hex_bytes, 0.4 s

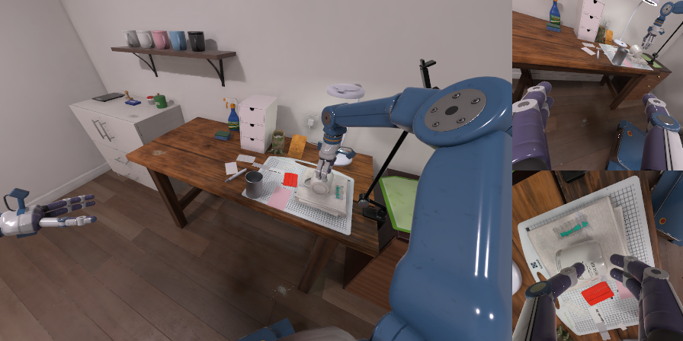R 278 445 518, 10 99 -3, -66 4 -75, 36, tips 0 -28 146, 12 26 147, -12 26 147. L -494 419 321, 73 36 58, 68 -28 -68, 126, tips 0 75 145, 12 -74 147, -12 -74 147. Camera 583, 0 64 77, 100 -1 0

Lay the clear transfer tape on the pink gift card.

A4E59D9687B796F4F6B6E800800800800800800800800800800800800800800800000800800800800800800800800800
